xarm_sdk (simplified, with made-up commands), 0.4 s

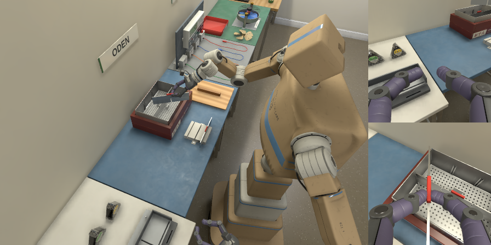R 557 -227 254, 75 19 -64, 25 -97 1, 0, tips 0 -9 144, 0 6 145. L 340 431 258, 72 -60 -34, -64 -77 0, 18, tips 0 18 146, 0 -17 146. Base. Camera 367 724 1150, 9 -64 -76, -99 -14 1
right.set_servo_cartesian([556.6, -227.4, 253.8, 178.8, -50.3, 15.7])
right.set_gripper_position(0)
right.move_thumb(0.0, -9.3, 144.3)
right.move_index(0.0, 6.4, 144.7)
left.set_servo_cartesian([340.0, 430.7, 258.4, -179.7, -70.1, -40.1])
left.set_gripper_position(120)
left.move_thumb(0.0, 17.6, 146.1)
left.move_index(0.0, -16.8, 146.3)
base.move(0.0, 0.0, 0.0)

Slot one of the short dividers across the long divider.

right.set_servo_cartesian([603.3, -237.5, 250.1, 177.8, -50.5, -1.7])
right.move_thumb(0.0, 16.1, 128.5)
right.move_index(0.0, -29.6, 117.9)
left.set_servo_cartesian([340.0, 430.4, 258.5, -179.7, -70.0, -40.1])
left.set_gripper_position(118)
left.move_index(0.0, -16.4, 145.6)
base.move(-0.1, 0.1, 0.0)
